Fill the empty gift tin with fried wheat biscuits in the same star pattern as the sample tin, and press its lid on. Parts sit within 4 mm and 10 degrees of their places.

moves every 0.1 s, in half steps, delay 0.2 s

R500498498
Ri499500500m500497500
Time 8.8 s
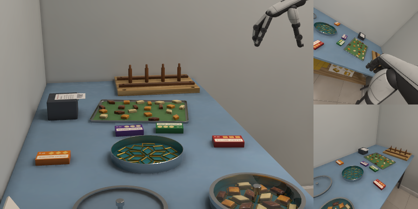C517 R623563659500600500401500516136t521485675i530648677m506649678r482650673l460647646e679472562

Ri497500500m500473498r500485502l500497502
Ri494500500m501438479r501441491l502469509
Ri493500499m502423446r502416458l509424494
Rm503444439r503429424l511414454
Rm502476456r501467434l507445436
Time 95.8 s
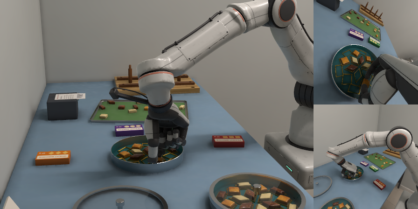C517 R504628522495599486528515595011t525542655i526586657m509563591r485560582l469558574e586523548

R501474504t500499500m500499510r500499506l500499505
R503456512m500500509r500500505l500500504
R505444523502502500500i500501500m500500506
R510440547504502499500t499495499i499506499r500500503l501500502
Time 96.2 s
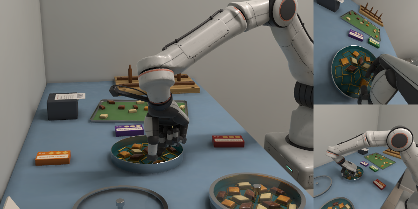C517 R504625522495599486528515595017t524539655i525592657m509561599r486559587l469558578e586522548

R513446569r500500503l501500502
R517462588502500500500t499496500l501500502
R520476600504502499500r500499502l500499502
R520490602m500501501
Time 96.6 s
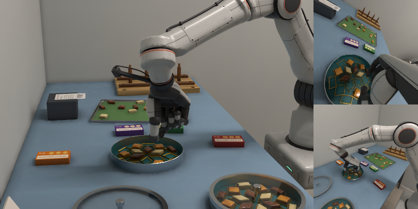C517 R505613531495599487529514595022t524536654i524597656m509561605r486559591l469557581e591517554

R521496604503502497500r500499501l501499501
R521500604r500499501l501499501
R521500606506502499500
R521500606l501499501
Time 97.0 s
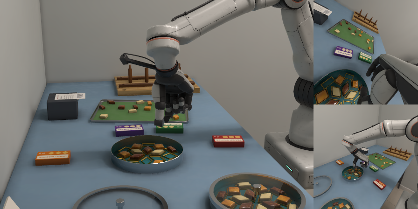C517 R510610555495599489530512595025t523534655i524598656m509562606r486558593l469556583e600510565

R521500604506502499500
R521500604
R519500604
R519498604506502499500
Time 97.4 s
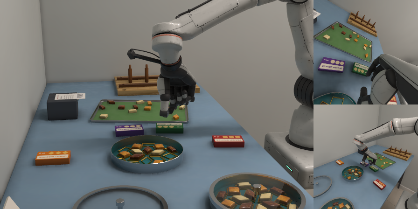C517 R514611578496599491531510595025t523534655i524598656m509562606r486557594l470555584e607507572

R521498604
R520500602506502499500
R521500604
R520500602506502499500
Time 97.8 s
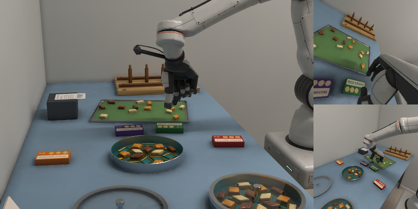C517 R517610597496600492531509595025t523534655i524598656m509562606r486557594l470555584e610506576

R518498602
R519500604
R521502604506502499500
R521506604
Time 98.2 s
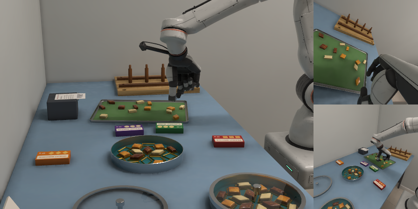C517 R522610622497600494532507594025t523534655i524598656m509562606r486557594l470555584e613505581

R518514601
R518532592506502501500
R515546579
R509556553506502499500
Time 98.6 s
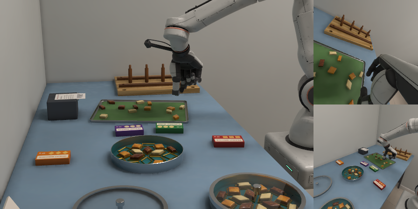C517 R526613644498600496533505594025t523534655i524598656m509562606r486557594l470555584e611506586

R506554529506502499500
R502544510
R500526502504500501500
R500512500
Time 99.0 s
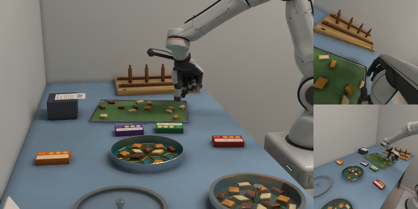C517 R528624655499600498534502594025t523534655i524598656m509562606r486557594l470555584e605508589

R502504500502500500500
hold
hold
hold
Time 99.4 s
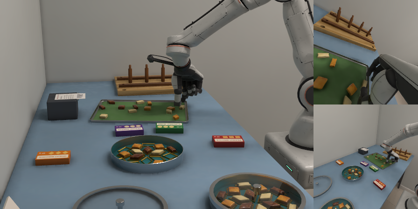C517 R528626655499600500534501594025t523534655i524598656m509562606r486557594l470555584e604508590

hold
R502500498
R501500496
hold
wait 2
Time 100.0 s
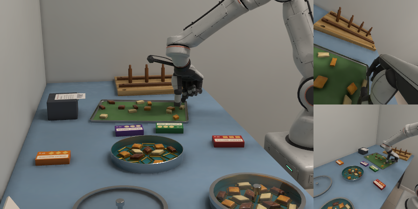C517 R528627654499600500534501594025t523534655i524598656m509562606r486557594l470555584e604508589

R500508500
R500516500t500504500i500498501
R502516500t501506500i501496501
R502510500i501495500
Ri501494500
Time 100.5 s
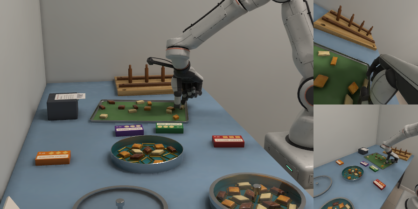C517 R528629654499600500534501594021t524538655i524597657m509562606r486557594l470555584e603509590

Ri500495500
Rt500501500i500495500
Rt500502500i500495500
Rt500499499i500499499
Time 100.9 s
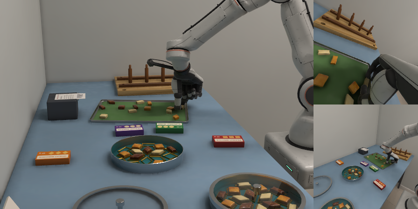C517 R528630654499600500534501594015t524540655i524591657m509562606r486557594l470555584e603509590

Rt500501498i500497498m500500498r500500498l500501499
R502498500t500503498m500499495r500500496l501500496
R502488500t501504499i501496499r500500496l501501496
R502474498m500500495r500500496l501501496
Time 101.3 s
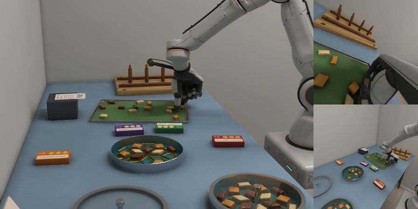C517 R528630654499600500534501594015t524540654i525589656m509562603r486557592l470556583e603509590

R498456492500502500500m500500495r500500496l501501496
R498444482500504500500r500501496
R497438460500504500500m500500496r500501496l500501497
R495438438500504500500m500500496r500501496l500501497
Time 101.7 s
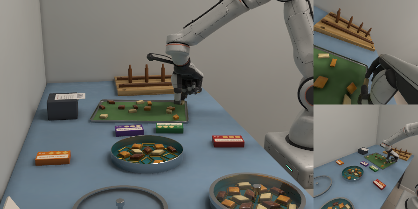C517 R528623653498600500535501594014t525540654i525589657m509562598r486557587l470557578e605508589

R492452414500504498500
R488472398500504498500m500501497r500501498l500501498
R488488390498504498500r499502498
R489496392498504498500
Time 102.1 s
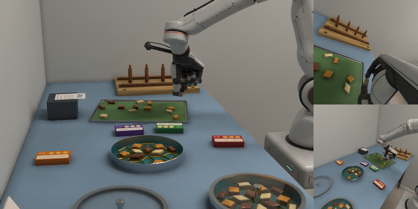C517 R526612638498600501538500592014t525540655i525589657m509562593r486558583l470558575e611506584

R488500390
R488502390498502498500
R488502390498504498500
R488502390496504501500
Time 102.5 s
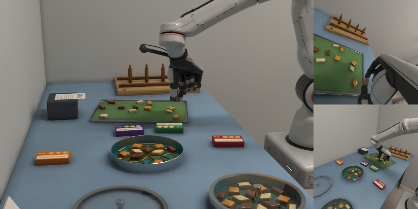C517 R523611612499600501541499591015t525540655i525589657m509563592r485559582l469559574e610506578

R490502390496504501500
R490500390
R488500390498504498500
R488500390
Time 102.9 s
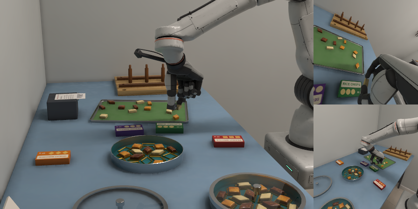C517 R521611588498600501544500590015t525540655i525589657m509563592r485559582l469559574e606507572

R488502390496504499500
R488502390496504501500
R487500392498504500500
R489500392
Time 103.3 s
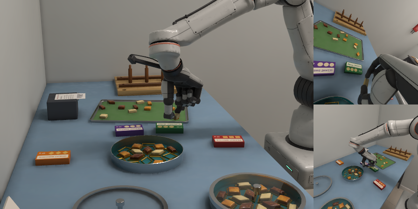C517 R518611567499600501546500589015t525540655i525589657m509563592r485559582l469559574e600510567

R488504390496502501500
R489510392496504501500
R489522402
R492536414498504500500
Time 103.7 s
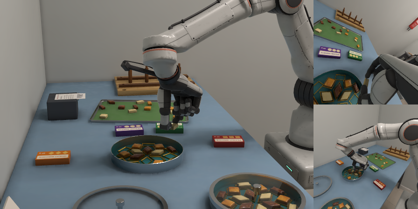C517 R515612541499600501549500587015t525540655i525589657m509563592r485559582l469559574e591517555

R495548438
R496550464496504501500
R499540486496504501500
R500524498
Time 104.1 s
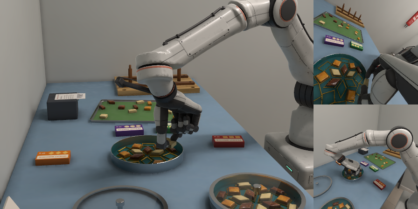C517 R514621527499600501552500585015t525540655i525589657m509563592r485559582l469559574e585524547

R500512502498502500500
hold
R502498502
hold
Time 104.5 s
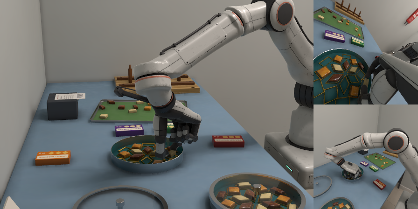C517 R513624526499600500553500585015t525540655i525589657m509563592r485559582l469559574e584526546

hold
hold
hold
R501498504
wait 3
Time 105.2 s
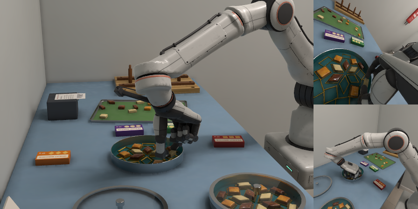C517 R513624526499600500553501585015t525540655i525589657m509563592r485559582l469559574e584525546

R502506502498502500500t500502499i500498499
R502512502498504500500t501500500i500499500
R501510504t500499500i500501500
Rt500498500i500502500
R502498502t499497500i500503500
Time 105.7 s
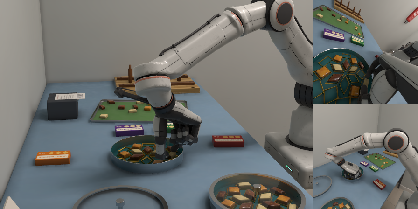C517 R513626526499600499555501584015t525540655i525589657m509563592r485559582l469559574e583526546

R502496502t499495500i499507500m500499506r500500504l501498503
R502488502t499498500m500500509r500499505l501497505
R501476504m500500509l500499503
R499458513500504502500m499500507r500500503l501498504
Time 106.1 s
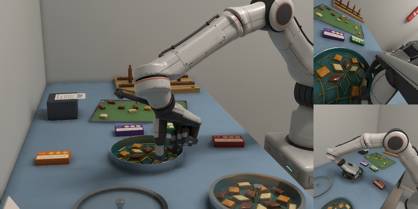C517 R514626526499600499555501584021t524536655i525594657m509562595r486559584l469557576e583525546

R497446525503508503500t500499500i500501500m499499505r500500503l501498504
R494442548503510503500t500498500i500502500m500500503
R489446570502508502500r500500503l501500503
R483462590502508502500r500500503
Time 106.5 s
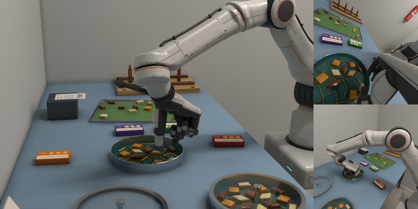C517 R513617530497600500558501581023t524535655i524597657m508562604r486558589l470554581e586522550

R481480600502508502500r500500503l500501502
R482492606503508503500r500499502
R482496606505510503500r500499502
R482498606505510503500
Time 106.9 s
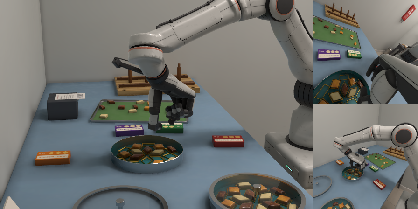C517 R509610549495600501563502578025t524534655i524599657m509562605r486558592l470555584e587518559

R480500607504508501500
R482500606505508503500
R482500604505508503500
R482500606505508503500
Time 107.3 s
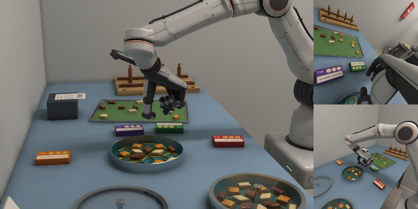C517 R505610569494600503567501574025t524534655i524599657m509562605r486557594l470555584e586518565

R480500607505510503500
R481498602505510503500
R482498604505508503500
R482498604503508503500
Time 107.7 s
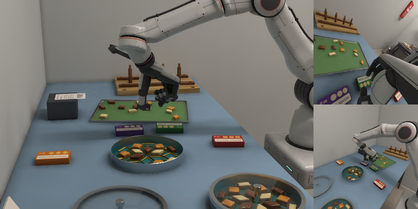C517 R500610595493600506573501569025t524534655i524599657m509562605r486557594l470555584e583519574

R482500604503508503500
R481498602505508503500
R481500602505508503500
R480498605505508505500
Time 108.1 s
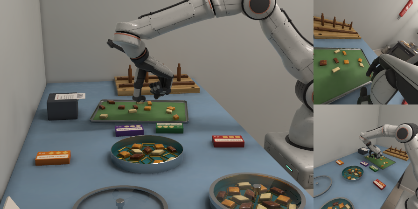C517 R496610618491599508577501564025t524534655i524599657m509562605r486557594l470555584e579522582

R480498605505508505500
R482498604505508503500
R481500602505508503500
R481506600505510503500
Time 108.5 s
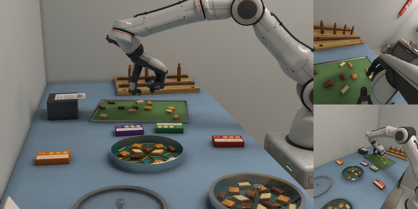C517 R492610638490599511580501560025t524534655i524599657m509562605r486557594l470555584e574527589

R481514600505508503500
R482532588505508503500
R486548575507508505500
R490556547507508505500
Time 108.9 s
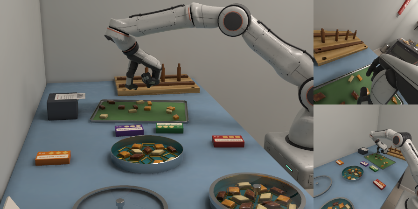C517 R488611660490599513584501554025t524534655i524599657m509562605r486557594l470555584e567537599

R495554526505508503500
R497540507505508503500
R500524500505506503500
hold
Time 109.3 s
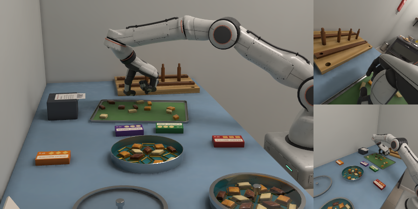C517 R486623672490598517588501548025t524534655i524599657m509562605r486557594l470555584e562549605

R502502498
hold
hold
hold
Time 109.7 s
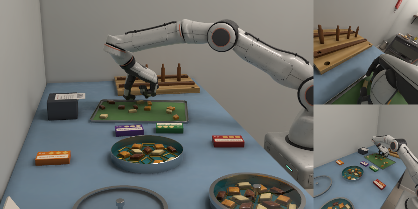C517 R485626673489598519589501546025t524534655i524599657m509562605r486557594l470555584e561550605

hold
R502496498
R503496495
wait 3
R502506500
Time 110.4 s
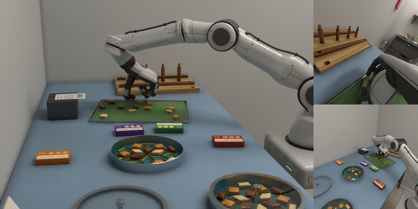C517 R485626672489598519589501546025t524534655i524599657m509562605r486557594l470555584e561549605

R502514500500502500500t500504500i500497500
R502516498t500506500i500495500
R502510498i500495500
R502504500i500495500
R502500500t500502500i500495500
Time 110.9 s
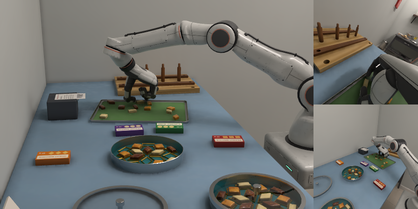C517 R485629672490598519589501545021t524537655i524596657m509562605r486557594l470555584e560551605

Ri501495500
Rt501502500i501494500
Rt500503500i500498500
Rt500501499i500498498r500500499
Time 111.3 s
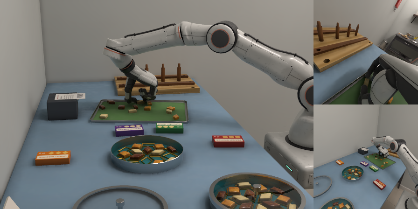C517 R485630672490598519589501545014t524541655i525590657m509562605r486557594l470555584e560551605

Rt500503498i500496497m500500496r500500496l501501497
R502488498l501501496
R502474498500502502500t501505499i501495499m500500495r500500496
R502454491500506502500m500500495r500500496l501501496
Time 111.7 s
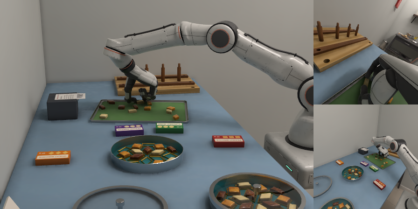C517 R485629672490598519589501545014t524540655i525589656m509562603r486557591l470556583e560551605

R504442481500508500500r500500496
R505436456500510500500t500505498m500500496r500501496l500501497
R510440432500512500500m500500496r500501496l500501497
R512458412500512498500
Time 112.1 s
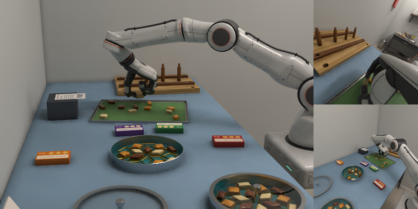C517 R485621670489597520591501542014t524540655i525589657m509562597r486557587l470557578e561549604

R513474399500510498500m500501496r499501497l500501497
R514490393500510498500
R516496392498512500500r499502498
R514500393498512498500
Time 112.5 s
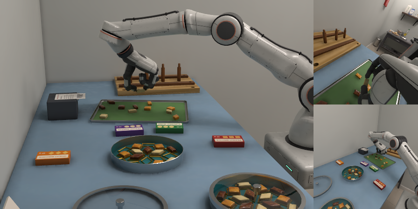C517 R487612650491597521594502534014t524540655i525589657m509563592r486558583l469558575e564540594

R514500395498510498500
R514500393498512498500
R516498392498512498500
R514500393500510498500
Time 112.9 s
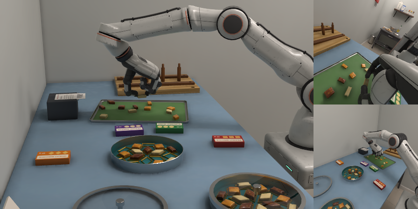C517 R490612627492597521596502526015t524540655i525589657m509563591r485560581l469559574e565536586

R514500393500510500500
R513500391498512500500
R514500395498512498500
R514500397498510498500
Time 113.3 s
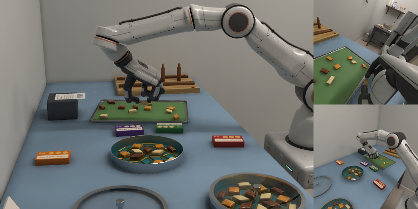C517 R492611604494597522598502518015t524540655i525589657m509563591r485560581l469559574e566534577

R514502393498510498500
R514502395498512500500
R512508397498512500500
R512518403498510500500
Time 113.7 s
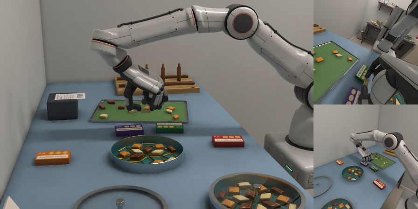C517 R495612581496597522599502510015t524540655i525589657m509563591r485560581l469559574e566535569

R512532414496510499500
R509542439496510499500
R505544464498510500500
R502536483498510500500
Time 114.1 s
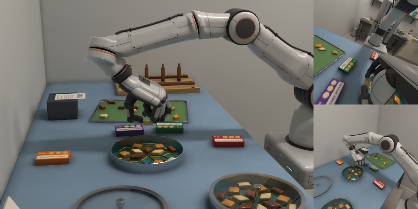C517 R497617561498598522600501502015t524540655i525589657m509563591r485560581l469559574e564539562

R501524496498508500500
R500512502
hold
hold
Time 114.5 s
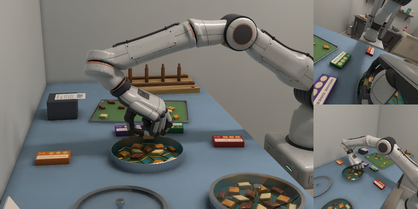C517 R497624557500597522600501496015t524540655i525589657m509563591r485560581l469559574e563542562

hold
hold
hold
R501498504
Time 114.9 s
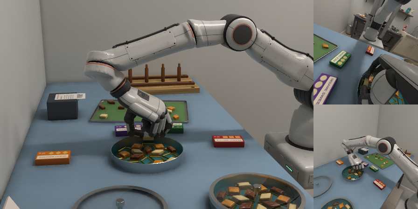C517 R497624557500598522600501496015t524540655i525589657m509563591r485560581l469559574e563541562

hold
R503500503
R502500502
hold
Rt500503499i500497499
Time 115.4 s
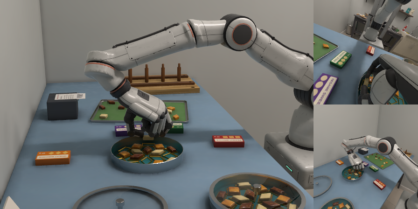C517 R497624558500598522600501496015t524540655i525589657m509563591r485560581l469559574e563541562

R502506500t500501500i500499500
R502512500t500499500i500501500
R502510502t500498500
Rt500497500i500503500
Rt499494500i499508500m500499505r500498503l500499502
